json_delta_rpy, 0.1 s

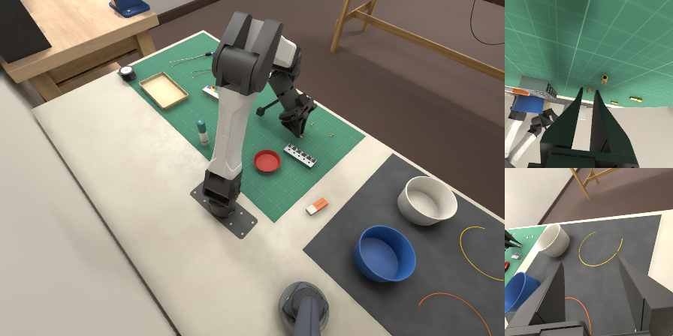R 302 -360 940, 75 55 -37, 44 -83 -35, 75. L 398 296 835, 3 -71 -70, 100 4 0, 18. Camera -107 47 1453, 41 37 -83, 66 -75 0

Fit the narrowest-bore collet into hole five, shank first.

{"left": {"grip": 0.09}}
